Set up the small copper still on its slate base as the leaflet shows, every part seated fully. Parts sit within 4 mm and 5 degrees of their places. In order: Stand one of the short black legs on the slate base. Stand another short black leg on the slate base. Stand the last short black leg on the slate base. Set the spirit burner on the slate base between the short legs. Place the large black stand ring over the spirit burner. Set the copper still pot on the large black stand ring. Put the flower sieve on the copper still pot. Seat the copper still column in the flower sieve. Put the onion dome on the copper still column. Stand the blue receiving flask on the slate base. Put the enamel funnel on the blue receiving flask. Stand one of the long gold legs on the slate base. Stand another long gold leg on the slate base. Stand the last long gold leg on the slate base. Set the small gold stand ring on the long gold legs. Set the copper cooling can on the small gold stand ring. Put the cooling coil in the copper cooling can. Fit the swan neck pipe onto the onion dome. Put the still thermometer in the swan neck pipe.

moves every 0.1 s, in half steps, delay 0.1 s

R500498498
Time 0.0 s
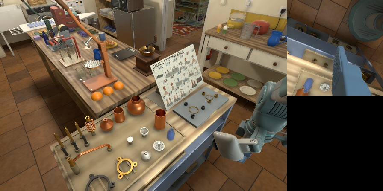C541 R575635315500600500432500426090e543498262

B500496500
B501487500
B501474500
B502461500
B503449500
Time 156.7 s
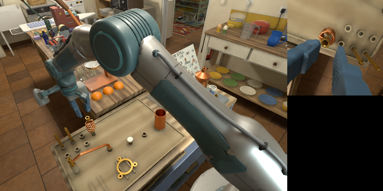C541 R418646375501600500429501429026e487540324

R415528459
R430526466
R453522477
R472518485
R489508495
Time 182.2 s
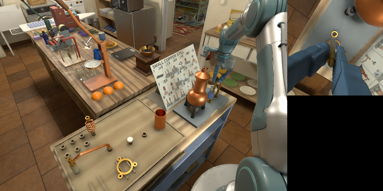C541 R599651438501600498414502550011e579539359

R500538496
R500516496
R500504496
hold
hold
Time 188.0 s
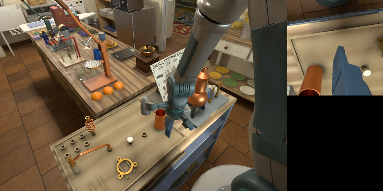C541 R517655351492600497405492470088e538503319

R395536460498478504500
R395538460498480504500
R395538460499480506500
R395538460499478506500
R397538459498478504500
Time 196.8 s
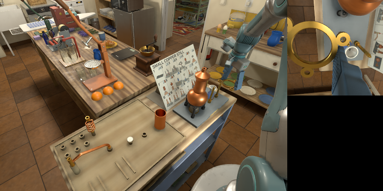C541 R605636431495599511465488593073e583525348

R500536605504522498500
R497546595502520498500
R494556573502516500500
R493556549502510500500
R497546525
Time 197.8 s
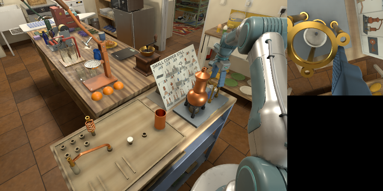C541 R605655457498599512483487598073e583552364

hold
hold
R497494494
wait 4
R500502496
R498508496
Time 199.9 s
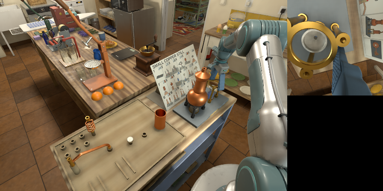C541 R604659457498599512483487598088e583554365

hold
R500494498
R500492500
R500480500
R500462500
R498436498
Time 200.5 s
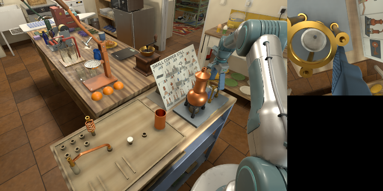C541 R604657458498599512483487598088e583553365

R495412494
R491394489500496500500
R482388484500494500500
R469392475498492500500
R454398469498488500500
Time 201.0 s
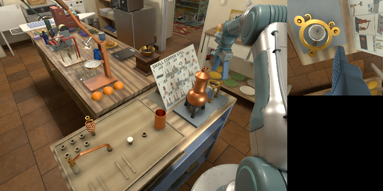C541 R601634456498599513480487597088e580539358

R441406460498484500488
R432418451496482500500
R421432447496480500500
R415446441496478498500
R408460438496476498500
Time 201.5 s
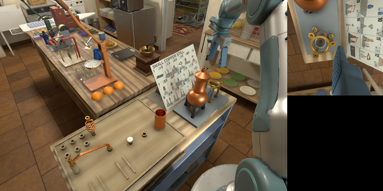C541 R585613445496599510466489593076e570521347

R406470434496474498500
R406482434496474500500
R404494434496474500500
R404504434494474499500
R404512436496474498500
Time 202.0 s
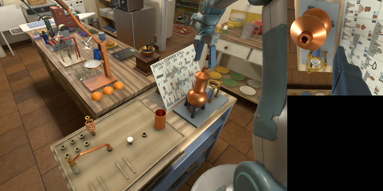C541 R560609430496600507446492584076e560510335

R406520436496474498500
R408528436496476498500
R410534438496476498500
R413542439498476498500
R417550441498478498500
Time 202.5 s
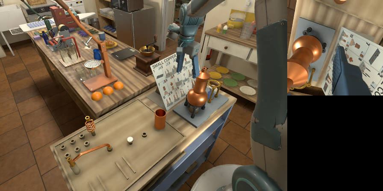C541 R537616414498600503428496570076e550506329

R421560443498480498500
R426568448498480500500
R432576453498482500500
R441584458498484500500
R450592465498486500500
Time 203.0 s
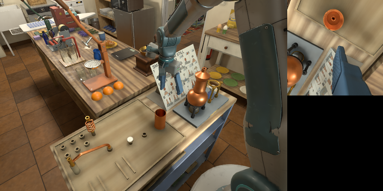C541 R516636401499600501416499555076e540510331

R463590472498490500500
R478582480500494500500
R489564489
R495546494
R498526496
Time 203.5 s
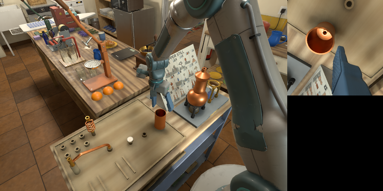C541 R510655397500600500414500550076e533518339

hold
hold
hold
hold
hold
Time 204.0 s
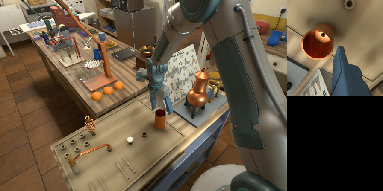C541 R510657397499600500414499550076e533519340

hold
R502498498
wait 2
R500496498
R500498498
R500510498
R500526496
R500538496
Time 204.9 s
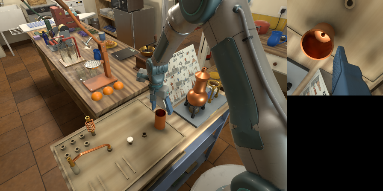C541 R510660397499600500414499550076e532521342

R500542496
R500536498
R502524496
R504510496
R506502495
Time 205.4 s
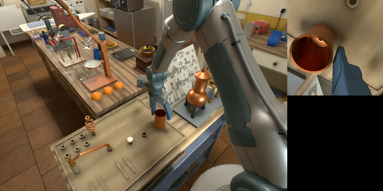C541 R510668397499600500414499550076e531525346

R504498496
hold
R500496496500500500460
R502498498500500500460
R502498498500500500460
R500498498500500500460
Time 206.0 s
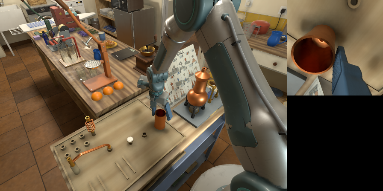C541 R511668397499600500414499550061e531525346

R500498496500500500490
R500498496500500500490
R500496496500500500490
R500488496
R500478498
R502466498
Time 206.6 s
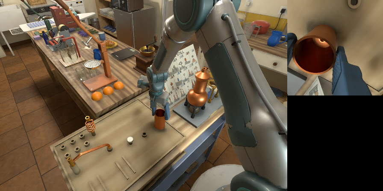C541 R511666397499600500414500550061e531524345

R502460498
R500462498
R500470498
R500482498
hold
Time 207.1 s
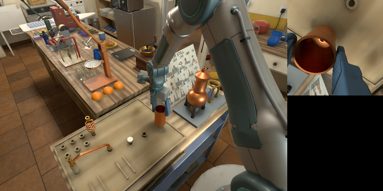C541 R511659397499600500414499550061e533520341

hold
hold
R500476500
R503454506
R507428523
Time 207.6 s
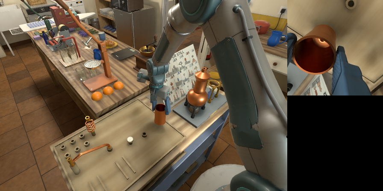C541 R511655398499600500414499550061e533518339

R513418541
R519414560
R524420572
R531428581
R536436585
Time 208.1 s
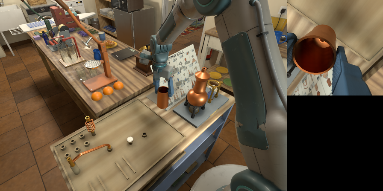C541 R516636414499600499414500550061e539516339

R544444586
R550446585
R558452582
R563454579
R573460574
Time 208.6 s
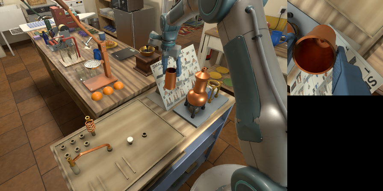C541 R530623436499600499414500550061e546524348

R580464567
R589470558
R596474549
R603480539
R608486530
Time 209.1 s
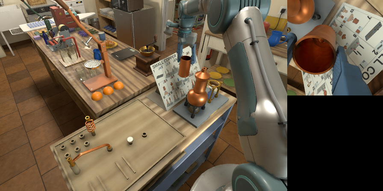C541 R553617451499600499414500550061e556533357

R611494518
R612500509
R611508500
R608514494
R603528488
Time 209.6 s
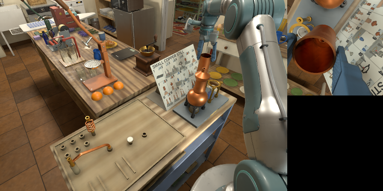C541 R584619454499600500414499550061e570539360

R595540485
R573550486
R547554487
R521548490
R505532493
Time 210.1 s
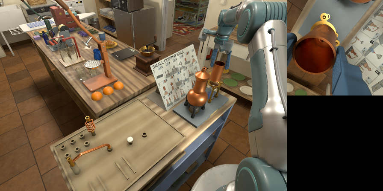C541 R597631451499600500414499551061e578543361

R500512496
hold
hold
R500496496
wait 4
R499504494
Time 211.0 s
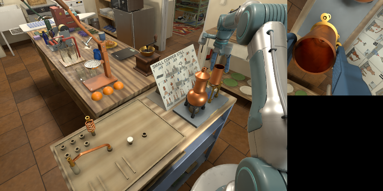C541 R597634451500600500414500551061e578543361

R499510494
R500514496
R500514496
R500508496
hold
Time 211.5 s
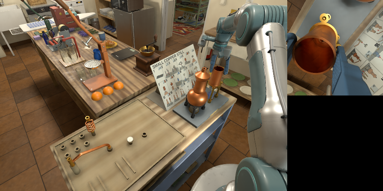C541 R597637451500600500414500551061e578544362

hold
R500502496500498500515
hold
hold
hold
R500494496
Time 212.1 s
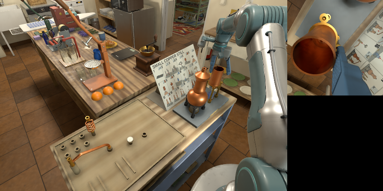C541 R597638451500600500413500550076e578544362

R498492498
R496480498
R498462498
R492438497
R479418496
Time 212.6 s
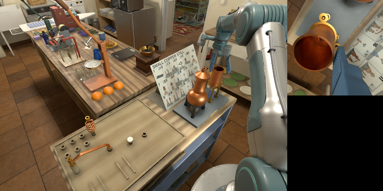C541 R597633451500600500413500550076e577542361

R453414495500498500500
R423428495500494500500
R399448493500492500460
R386466489498490500460
R385480483498490500460
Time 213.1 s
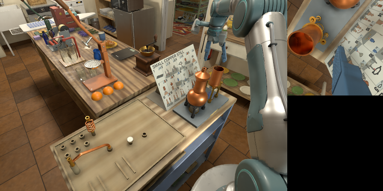C541 R579616451500600500411500546076e567534357

R385488479500490502500
R386494473500492502474
R386498469500492502500
R387502464500490500500
R387504462500490500500
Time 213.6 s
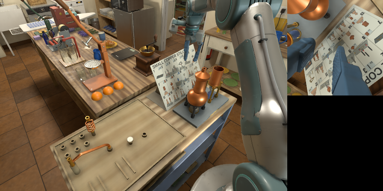C541 R550615446500600500408500539034e553527352

R389508458500490502500
R390510454500490502500
R394512452500492502500
R394514450500492500500
R395516447500490500500
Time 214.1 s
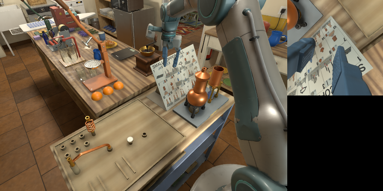C541 R522618435500600500405500531034e541523346

R395516445500490502500
R399518443500490502500
R399518441500492502500
R400520439500490502500
R400520439500490502500
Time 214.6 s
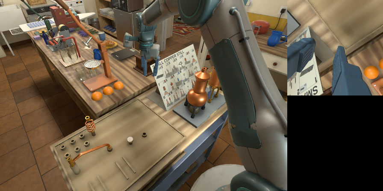C541 R495623422500600500403500523034e529521340

R402522439500490500500
R400524439500492500500
R400524437498492502500
R402524437498492502500
R404526438500490502500
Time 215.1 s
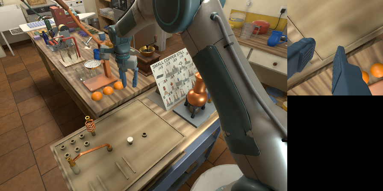C541 R469630407500600500401500515034e516523335

R404528438500490500500
R402528439500490500500
R402530439500492502500
R405532440500492502500
R407534442500492502500
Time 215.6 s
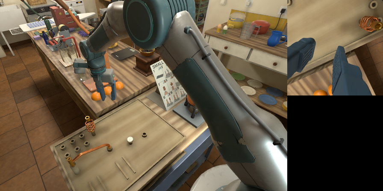C541 R442639390500600500400500506034e502530330

R412534448500492502500
R423532456500492502500
R442526466500494502500
R463522478500496502500
R483514488
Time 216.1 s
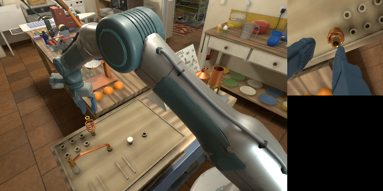C541 R424647381500600500400500500034e491539327

hold
hold
hold
hold
hold
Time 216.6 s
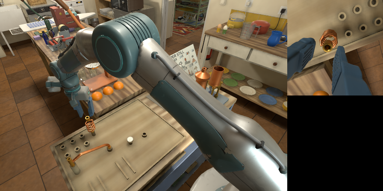C541 R423648380500600500400500500034e490540327

R504498502
hold
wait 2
R504510500
R504524500
R504536500
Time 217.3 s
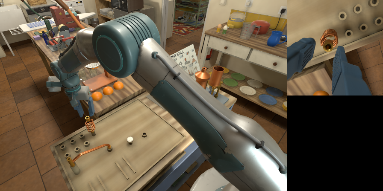C541 R424649381499600500400499500034e490541328

R502538498
R502532498
R502522498
R506510499
R508502499
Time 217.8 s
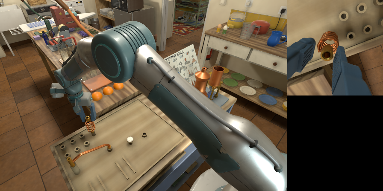C541 R424658381500600500400500500034e488544329

hold
hold
hold
R502498498500500500466
hold
hold
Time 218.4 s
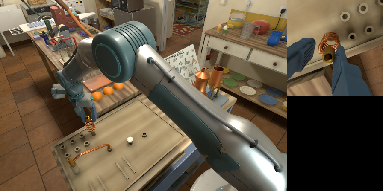C541 R424658381499600500400499500033e489544329

hold
hold
hold
R504492500
R504484500
R502472500
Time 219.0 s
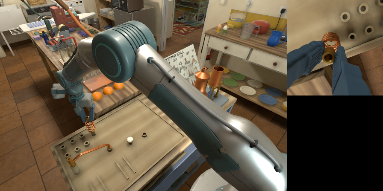C541 R424657381499600500400499500019e489543329

R502462498
R502460498
R502466498
R502478500
R502488500
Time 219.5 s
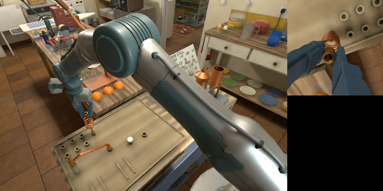C541 R424649380499600500400499500019e490540327

hold
hold
R511480505
R521460512
R543444527
R565440541
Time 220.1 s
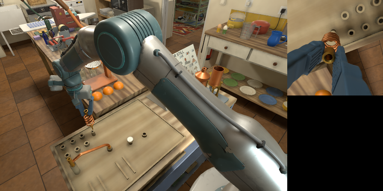C541 R427644382499600500400499500019e494535328

R581440553
R587444557
R591450554
R593452554
R595454554
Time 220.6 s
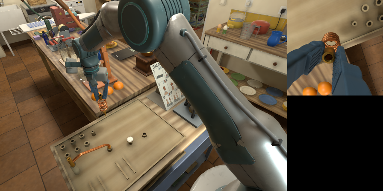C541 R447631396499600500400499500019e508526331

R594456552
R596458549
R596458549
R598460547
R598460547
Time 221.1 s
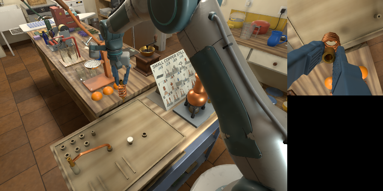C541 R474620411499600500400499500019e521520335

R600462545
R601462543
R601464541
R601464541
R603466539
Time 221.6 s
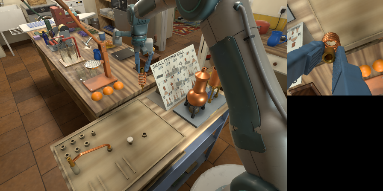C541 R498612421499600500400499500019e534517338

R605466536
R605466534
R605468534
R606470532
R606470530
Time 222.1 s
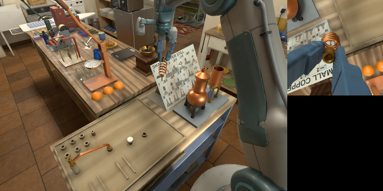C541 R524604431499600500400499500019e546517341

R608470528
R610472526
R610474526
R609476524
R609478522
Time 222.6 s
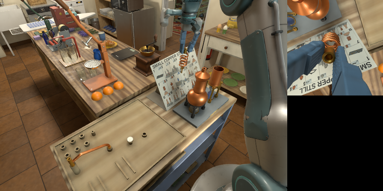C541 R552598439499600500400499500019e558519346

R611478522
R613480519
R613484517
R612490513
R610494512
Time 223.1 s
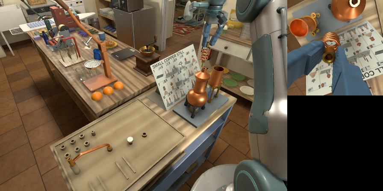C541 R581594445499600500400499500019e570526351

R598502509
R579510505
R551518502
R526518499
R510512497
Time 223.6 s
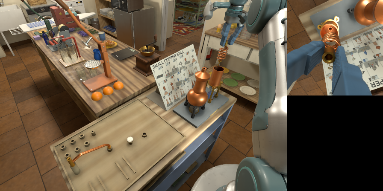C541 R601596448499600499400499500019e579534355

hold
hold
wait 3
R499496494
R497496492
hold
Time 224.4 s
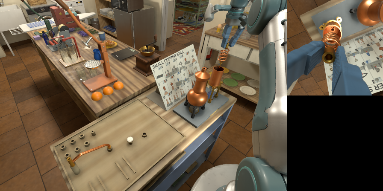C541 R602598448500600500400500500019e579533355

hold
hold
R500506496
R499514494
R499522494
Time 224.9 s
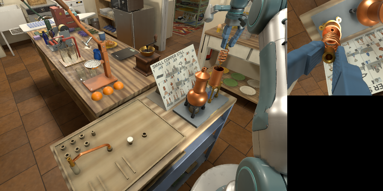C541 R601600447499600499400499500019e579533355

R499526494
R502538496
R502546496
R500552496
R500552496
